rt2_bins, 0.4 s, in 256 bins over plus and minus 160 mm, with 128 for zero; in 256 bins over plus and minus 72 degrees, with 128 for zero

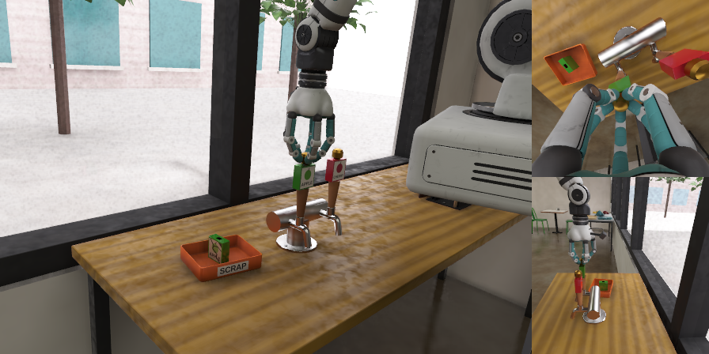R 441 -143 251, 0 0 -100, -99 16 0, 19, tips 0 -16 146, 17 -5 146, 11 15 146, -10 15 146, -17 -5 146. Base. Camera 86 707 464, 45 -85 -28, -87 -48 7

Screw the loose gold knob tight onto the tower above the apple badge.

0 128 128 129 128 128 128 224 128 112 137 150 123 142 145 146 144 114 149 145 107 117 143 128 128 128
